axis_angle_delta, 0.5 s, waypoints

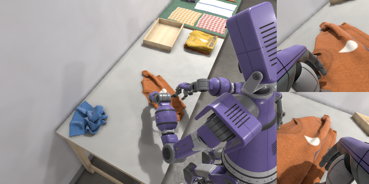R 423 -55 48, 2 14 -99, 100 -10 0, 36, tips 15 21 124, 21 72 125, 4 72 125, -12 73 122. L 474 106 48, -2 -13 -99, -99 14 0, 33, tips 15 -23 124, 21 -70 125, 4 -71 125, -12 -71 121. Base. Camera -52 651 1091, 50 -37 -78, -60 -80 0

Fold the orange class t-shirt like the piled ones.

right position: 0.2 0.8 -2.9; gripper: 3.6; thumb: 0.0 0.0 0.0; index: 0.0 0.1 0.0; middle: 0.0 0.0 0.0; ring: 0.0 0.0 0.0
left position: -0.1 -0.3 -2.9; thumb: 0.0 0.0 0.0; index: 0.0 0.0 0.0; middle: 0.0 0.0 0.0; ring: 0.0 0.0 0.0
base: 0.0 0.0 0.0
